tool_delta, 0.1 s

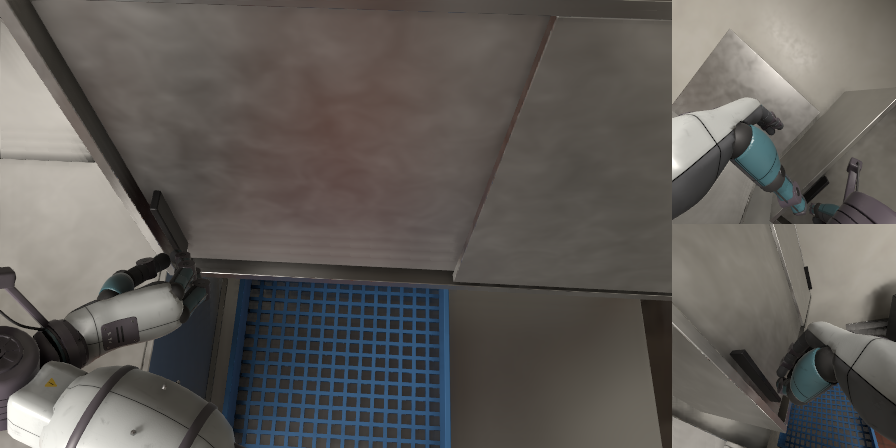R -234 794 334, 5 62 78, 100 1 -7, 1, tips 22 50 150, 30 69 152, 6 73 153. L -460 689 258, 84 17 51, 48 19 -85, 119, tips 21 13 152, 30 -130 154, 6 -130 154. Camera 2405, -2 90 44, 100 2 0

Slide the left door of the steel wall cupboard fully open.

R501500502500500500521t499486503i500512503m500508502 L500500500
